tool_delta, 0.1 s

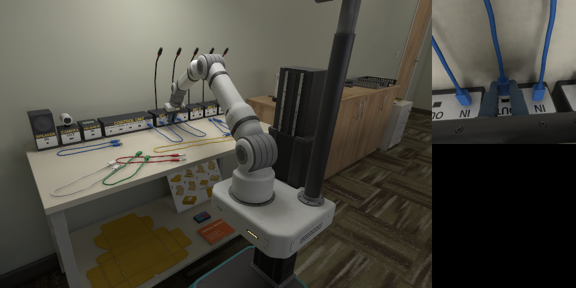R -245 459 1432, -27 90 33, -77 0 -63, 15. Base. Camera 1301, 1 38 92, 100 -3 0

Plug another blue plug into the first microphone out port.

R492500503500500500485 B500500500
